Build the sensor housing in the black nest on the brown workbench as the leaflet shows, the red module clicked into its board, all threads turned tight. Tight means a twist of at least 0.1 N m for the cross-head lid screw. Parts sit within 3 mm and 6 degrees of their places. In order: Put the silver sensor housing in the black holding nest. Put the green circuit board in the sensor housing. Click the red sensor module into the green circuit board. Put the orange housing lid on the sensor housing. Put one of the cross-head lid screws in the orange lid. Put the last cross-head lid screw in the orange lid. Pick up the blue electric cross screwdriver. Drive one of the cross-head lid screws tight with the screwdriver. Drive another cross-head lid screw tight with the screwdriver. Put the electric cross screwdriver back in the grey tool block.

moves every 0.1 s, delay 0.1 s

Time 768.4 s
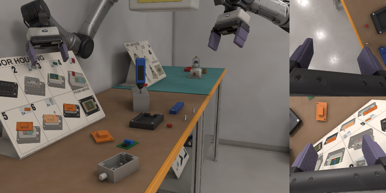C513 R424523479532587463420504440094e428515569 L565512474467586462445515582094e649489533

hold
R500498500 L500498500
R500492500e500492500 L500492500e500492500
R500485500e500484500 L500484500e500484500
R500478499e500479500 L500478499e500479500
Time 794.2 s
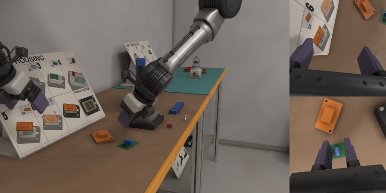C513 R486568454451579537559499581027e559478473 L423548431523579557592500462094e419466336

R501509499
R500503500500500500500
hold
hold
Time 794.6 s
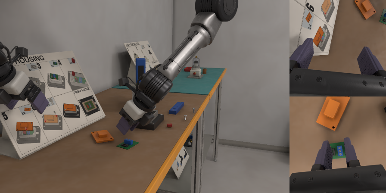C513 R485572452450579534556500583027e557480472 L423548431523579557592500462094e419466336

R500505500
R500510500
R499513500
R500514500
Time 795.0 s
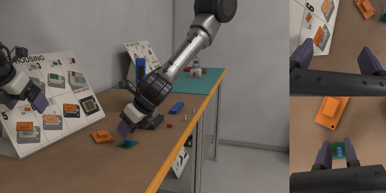C513 R485575452450579534556500583027e556481471 L423548431523579557592500462094e419466336

R500512500
R500508500
R500504500
hold
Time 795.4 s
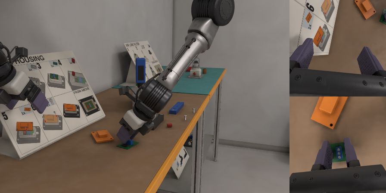C513 R485580452450579534556500583027e553483470 L423548431523579557592500462094e419466336

hold
R500500500500500500472
hold
hold
hold
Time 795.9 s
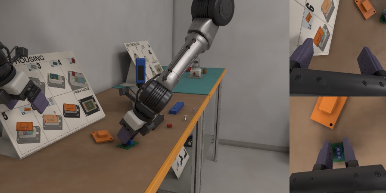C513 R485580452450579534556500583020e553483469 L423548431523579557592500462094e419466336

hold
hold
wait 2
R500493500
R500486500
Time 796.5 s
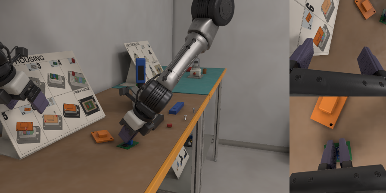C513 R485580452450579534556500583011e553483469 L423548431523579557592500462094e419466336

R501478502
R501473506
R505473519500498501500e521480510
R510478532500495501500e523475513
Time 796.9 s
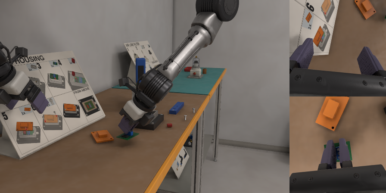C513 R486571453450579534556500583011e558479472 L423548431523579557592500462094e419466336

R514486543500494500500
R514493547500493500500
R514496548500493500500
R514496548500494500500
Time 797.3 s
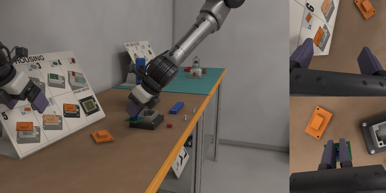C513 R491564470447579530549500587011e566468479 L423548431523579557592500462094e419466336

R514496546500494500500
R512497543500494500500
R512499537500495500500
R510501531500496500500
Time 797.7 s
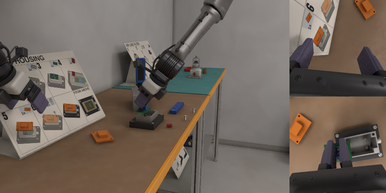C513 R497563490444579525540500592011e569459485 L423548431523579557592500462094e419466336

R507507523501497500500
R504512515501498500500
R501513506
R501510501
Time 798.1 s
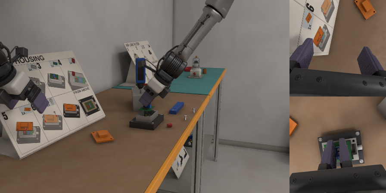C513 R500565500443579522536500593011e570460484 L423548431523579557592500462094e419466336

R501506500
hold
hold
hold
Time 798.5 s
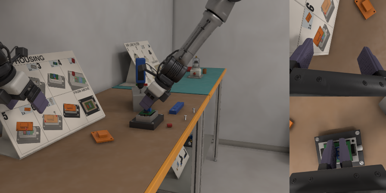C513 R500568500443579522536500593011e569462482 L423548431523579557592500462094e419466336

R500503500
R500507500
R500508500499500500500
R500507500
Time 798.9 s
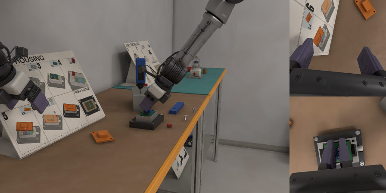C513 R500570500443579522536500593011e569464480 L423548431523579557592500462094e419466336

R500505500
R500504500
hold
R500502501
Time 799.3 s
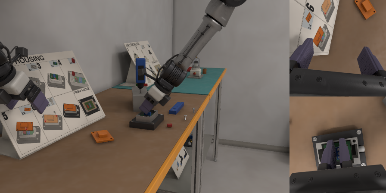C513 R500572501443579522536500593011e568466478 L423548431523579557592500462094e419466336

R500502500
R500502499
hold
R500501500
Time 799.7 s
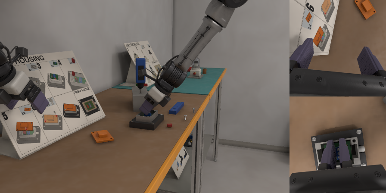C513 R500573500443579522536500593011e568467477 L423548431523579557592500462094e419466336

hold
R500501500
hold
hold
R500501500
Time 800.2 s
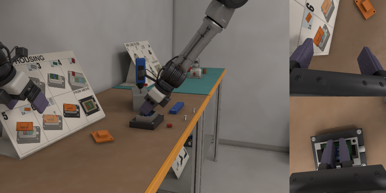C513 R500573501443579522536500593011e568468477 L423548431523579557592500462094e419466336

R500503500500500500510
R500503500500500500508
hold
hold
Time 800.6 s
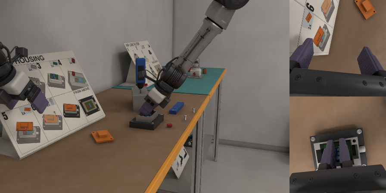C513 R500574501443579522536500593013e568469476 L423548431523579557592500462094e419466336

hold
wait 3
R500496500
R500491500500500500515
R500487501
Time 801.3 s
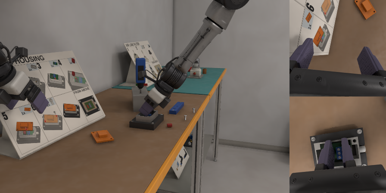C513 R500574500443579522536500593019e568468476 L423548431523579557592500462094e419466336

R500485500
R503482499500503500500
R506481498500509500500
R512487495500518501500e509489501
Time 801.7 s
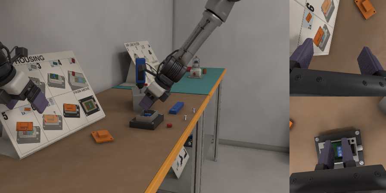C513 R501567500443579523537500593019e570461483 L423548431523579557592500462094e419466336

R517495492501525501500e511499489
R520500490501529501500e511505481
R521501491501531501500e509508480
R522502491501532501500e506509481
